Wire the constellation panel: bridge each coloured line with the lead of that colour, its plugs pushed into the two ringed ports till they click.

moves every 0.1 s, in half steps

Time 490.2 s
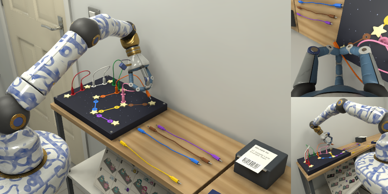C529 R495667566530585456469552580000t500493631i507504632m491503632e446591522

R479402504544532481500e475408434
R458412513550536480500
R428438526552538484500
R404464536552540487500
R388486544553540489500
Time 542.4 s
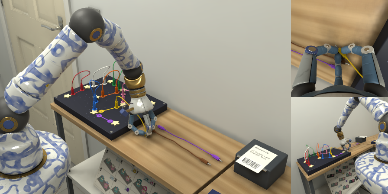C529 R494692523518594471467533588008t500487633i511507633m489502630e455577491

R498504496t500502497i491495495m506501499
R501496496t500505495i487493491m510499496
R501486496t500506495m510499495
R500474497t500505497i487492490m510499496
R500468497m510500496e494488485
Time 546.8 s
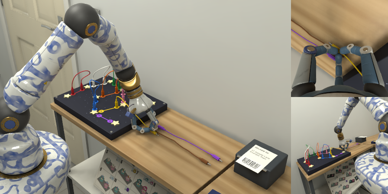C529 R499692528536592482446536576007t500487631i509504632m489503630e451573492

R500470497t500501499i494498496m505500498
R500468497t500504499i493497496m507498497
R501468498t500504498i492497495m507497496
R501474498i491496494m508497495
R501480498t500503499i490496494m509497495
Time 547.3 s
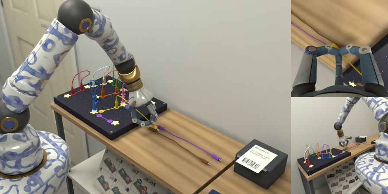C529 R499684528536591482446536576002t500491629i507502631m490503631e448569489

R498490499t500503499i490496493m510497494
Rt500504499i489496493e505502494
R500500500i489495492m511496493
Rt500504498
Ri488495492
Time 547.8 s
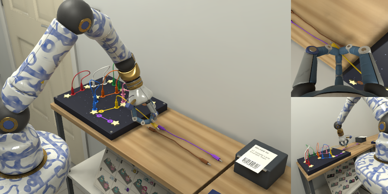C529 R499682527536591481446537576002t500491630i507502632m490503632e448569488

R500498500502502501500i488495491
R500486500505510496500t500505498m512496492
R498472499512520491500
R494452501521536486500
R489440504530552480500
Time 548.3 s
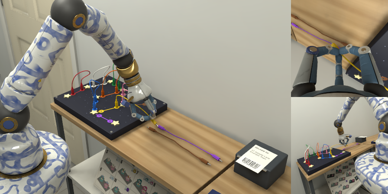C529 R498677527539591484460532586001t500491630i507502633m490503632e443565486

R472440514539564477500
R457450525545572476500
R435470537549574477500
R418488546552574477500
R410496550556574479500
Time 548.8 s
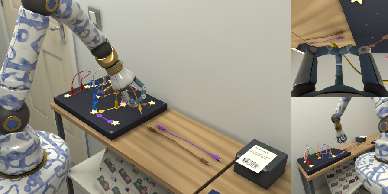C529 R485666536551586493525493596001t500491630i507503633m490503632e425556488

R407500551557572480500
R407502551560572483500
R409504552564570485500e476502529
R411508549565566486500e484508535
R419514545564562488500
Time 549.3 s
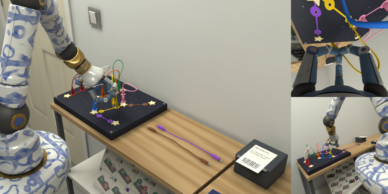C529 R461666550564577502568442545001t500491630i507503633m490503632e416556496

R435522537554550491500
R454528525542538494500
R475526514527524497500
R491520506516512499500
R497512500
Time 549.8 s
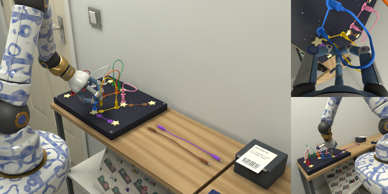C529 R450672556569572507572430501001t500491630i507503633m490503632e415560507

hold
R500500500500502500500
hold
hold
R501498498499486502500
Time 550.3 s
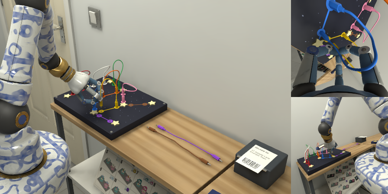C529 R450673556569572507572430500001t500491630i507503633m490503632e415561507

R501498498499470502500
R502496497500462500500
R502498497500458500500
R501500498500460500500
R500500497501466498500
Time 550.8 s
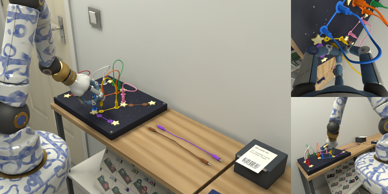C529 R450673556563572528568431524001t500491630i507503633m490503632e414557499

R500498497501478498500
hold
hold
hold
R498504499500500503500
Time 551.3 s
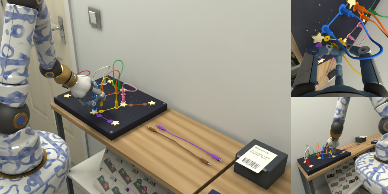C529 R450673556561572535565430530001t500491630i507503633m490503632e413556497

R497508498499500504500
R498512499
R500512500
R500512500
R500510500
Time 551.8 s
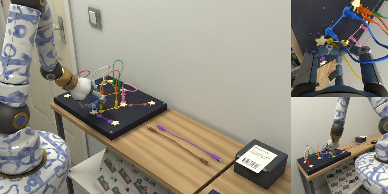C529 R450676556559573534566432530001t500491630i507503633m490503632e415557499

R500508500
R500508500
hold
hold
hold
R501506498490502513500
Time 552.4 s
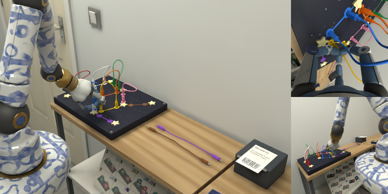C529 R450677556559573535566431530001t500492630i507503633m490504632e416558501

R501512498484502525500
R503514500482500531500
R500514500483498530500t500505497i487493490
R500518503490500520500
R500522503496500509500m512494492
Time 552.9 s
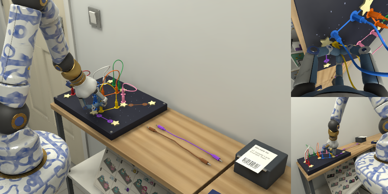C529 R449680556542588524579452537001t500493630i507504633m490504632e417557497

R500520500
R501522498
R503520500
R503514500
R503506500
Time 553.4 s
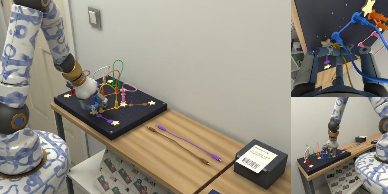C529 R449681556541588524580453538002t500494629i508505632m490505632e418557498

R503498500
R503496500
hold
hold
hold
R500498500t500503497i489495491m510496492
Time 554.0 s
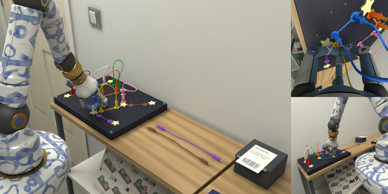C529 R449680556541588523580453538001t500492631i507503633m490503633e417557497

R500496500t500494500i500501496m501502496
R497492498t500484502i512508499m490508499
R491486496t500481504i516511500m486511500
R486472492t500486503i516511502m486510502
R482456491t500494500i509506501m492505501
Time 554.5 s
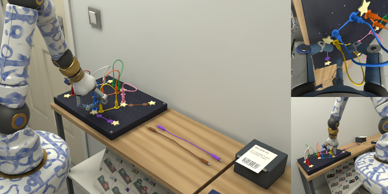C529 R447675555541588523580453538036t500473634i522513633m478513632e415555494

R482434491t500498499
R486414492
R500400490502506504500
R517400488508512509500
R543422482517524518500
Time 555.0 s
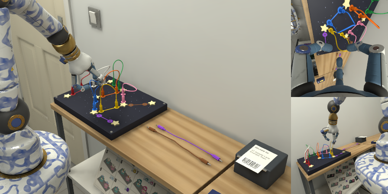C529 R447652552539589525584455530040t500472633i524514633m476514632e399549476

R567448473525536526500
R592472464531548535500
R605490456533556542500
R610502452532560544500
R607510453531560545500
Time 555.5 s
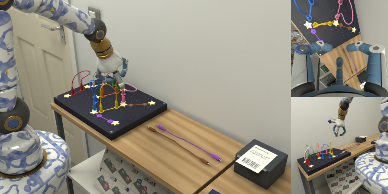C529 R473647541521591536596487476040t500472633i524514633m476514632e403549474

R598528458529562549500
R589550464525562553500
R577576467521562556500
R567596470519564559500
R559606474516562559500
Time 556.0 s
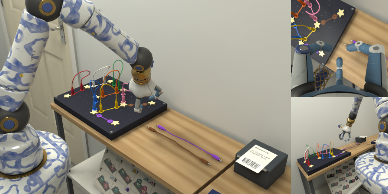C529 R493666531499587549560540430040t500472633i524514633m476514632e431557479

R555606476511556556500
R544594481507544548500
R532576484504534535500
R520550490503520520500
R509528494501510508500
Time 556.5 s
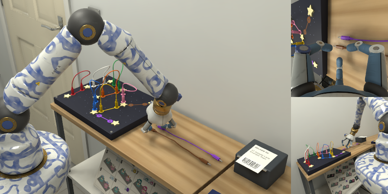C529 R502686527487582556519558420040t500472633i524514633m476514632e455574481

R504512498
hold
R500500500
hold
R499500502t500505500i497498500m502499500
R497504508500504500500t500507500i496497500m504498500
